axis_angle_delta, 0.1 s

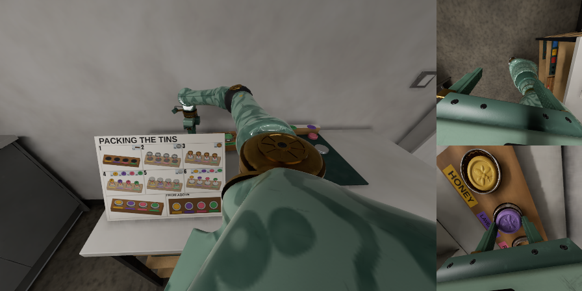R 439 -643 79, 1 0 -100, 25 -97 0, 53. L 360 309 329, 0 0 -100, 0 -100 0, 110. Base. Head -70 39. Camera 85 -81 537, 27 -73 -63, -94 -34 0

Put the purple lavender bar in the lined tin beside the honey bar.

right position: 0.0 0.0 -0.5; gripper: 4.9
left position: 0.0 0.0 0.0
base: 0.0 0.0 0.0
head: 0.1 0.0
